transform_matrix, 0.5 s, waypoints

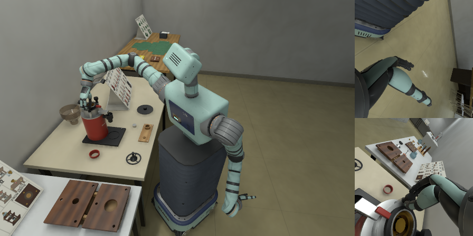R 437 -438 996, 1 0 -100, 77 64 1, 22, tips 12 22 105, 18 56 105, 4 56 105. L -130 396 583, -89 44 7, 31 49 82, 81, tips 13 10 103, 18 -89 104, 3 -90 105. Base. Camera 634 542 1633, -53 -58 -62, -77 64 5
right matrix: -0.637 0.771 0.006 0.437 0.771 0.637 0.003 -0.438 -0.002 0.007 -1.000 0.996; gripper: 0.022; thumb: 0.012 0.022 0.105; index: 0.018 0.056 0.105; middle: 0.004 0.056 0.105
left matrix: -0.330 0.306 -0.893 -0.130 -0.749 0.490 0.445 0.396 0.574 0.816 0.067 0.583; gripper: 0.081; thumb: 0.013 0.010 0.103; index: 0.018 -0.089 0.104; middle: 0.003 -0.090 0.105
base: 0.000 0.000 0.000

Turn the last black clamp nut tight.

right matrix: -0.637 0.771 0.006 0.438 0.771 0.637 0.003 -0.438 -0.002 0.007 -1.000 0.996; gripper: 0.003; thumb: 0.017 0.059 0.085; index: 0.017 0.034 0.095; middle: 0.004 0.045 0.099
left matrix: -0.329 0.306 -0.893 -0.130 -0.749 0.491 0.445 0.396 0.575 0.816 0.068 0.583
